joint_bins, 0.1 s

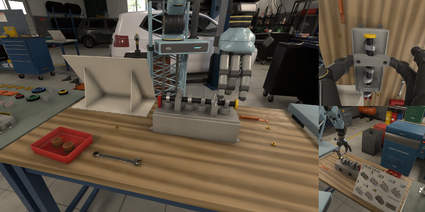R joints 4 37 8 97 -6 46 30, 758 15 211, 1 0 -100, 91 -41 1, 75, tips 0 -51 176, 30 95 176, 0 48 178, -30 95 176. Torso joints 578. Base. Camera 1221 -312 394, -87 16 -47, 18 98 0

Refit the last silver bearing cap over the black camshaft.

130 127 128 131 128 126 126 101 128 128 128 128 128 128 128 128 128 128 128 128 128 128 128 128
